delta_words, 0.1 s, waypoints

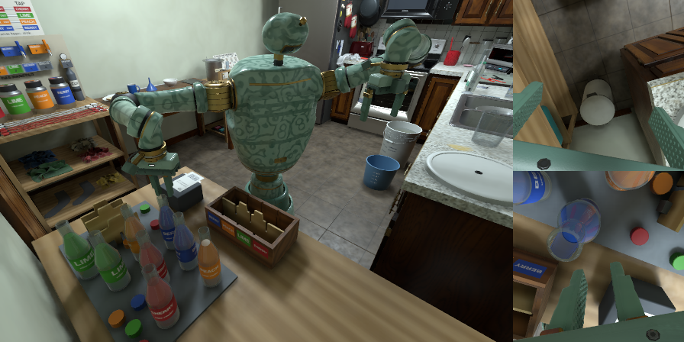R -270 435 551, 1 100 0, -100 1 9, 25. L 385 266 723, 0 100 0, 94 0 34, 110. Base. Camera 615, 0 55 83, 100 0 0

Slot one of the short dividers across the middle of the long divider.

R left 55 down 5 near 16 cw 11 L right 0 B500500500
